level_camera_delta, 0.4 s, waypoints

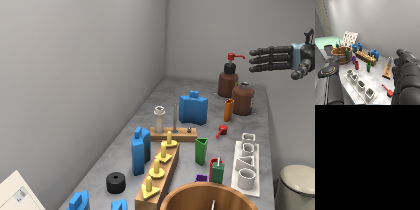R 388 308 965, -89 11 -44, -44 3 90, 152, tips 0 -92 176, 30 90 178, 0 90 178, -30 90 178. Base. Camera 623, 0 42 91, 100 -1 0

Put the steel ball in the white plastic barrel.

R499500498i500500500m500500500r500500500 B500500586
